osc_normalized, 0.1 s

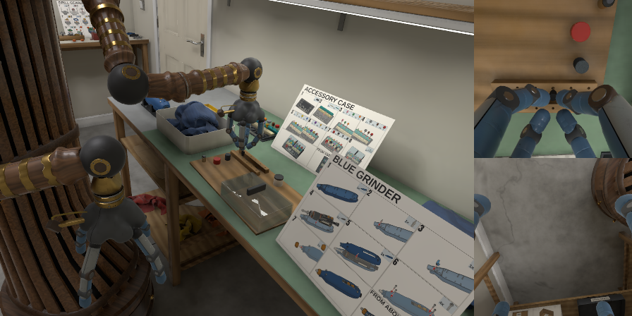R 503 -304 56, 0 0 -100, 0 100 0, 195, tips 0 -110 179, 109 0 179, 0 109 179, -109 0 179. L 592 331 92, 0 0 -100, -99 -13 0, 19, tips 0 19 179, 19 0 179, 0 -19 179, -20 0 179. Base. Camera 903 -734 663, -26 83 -50, 94 34 7

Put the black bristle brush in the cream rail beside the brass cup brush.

[0.000, 0.000, 0.000, 0.000, 0.000, 0.000, -1.00, 0.000, 0.000, 0.000, 0.000, 0.000, 0.000, 0.000, 0.000, 0.000, 0.000, 0.000, 0.000, -0.002, 0.000, -0.020, 0.000, 0.000, 0.000, 0.81, 0.000, 0.000, 0.000, 0.000, 0.000, 0.000, 0.000, 0.000, 0.000, 0.000, 0.000, 0.000, 0.000, 0.000, 0.000]
